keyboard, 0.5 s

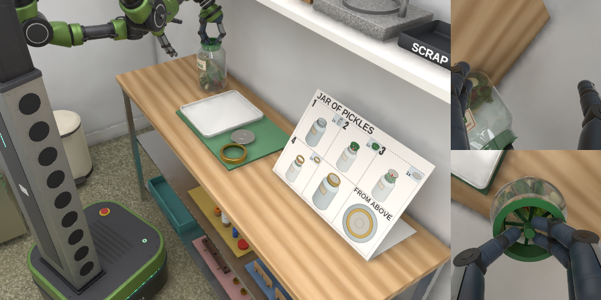R -56 732 1582, 0 100 0, -93 0 36, 13, tips 0 -15 145, 12 15 146, -12 15 146. L -212 760 1688, 57 69 45, 17 -64 75, 126, tips 0 75 146, 12 -74 147, -12 -74 147. Base. Camera 934, 0 63 78, 100 1 0

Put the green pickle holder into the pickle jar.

R> z9 thumb 0 -1 0 index 0 1 0 middle 0 1 0
